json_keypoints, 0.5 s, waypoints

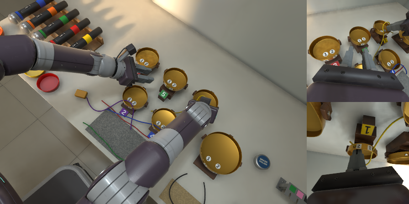R 776 -186 98, 64 1 -77, -32 91 -25, 3. L 694 44 128, 71 -42 -57, -51 -86 0, 30. Camera 401 -199 749, 34 22 -91, 71 -69 10
{"right": {"points": [699.2, -187.4, 190.4, 779.2, -196.0, 100.6, 771.9, -175.3, 95.1]}, "left": {"points": [608.4, 94.4, 196.4, 681.0, 22.9, 128.4, 706.3, 65.8, 128.5]}}

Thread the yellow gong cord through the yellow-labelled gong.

{"right": {"points": [700.3, -186.6, 189.9, 782.6, -202.0, 102.0, 770.6, -167.6, 92.7]}, "left": {"points": [608.4, 94.5, 196.3, 681.0, 22.8, 128.4, 706.3, 65.7, 128.4]}}
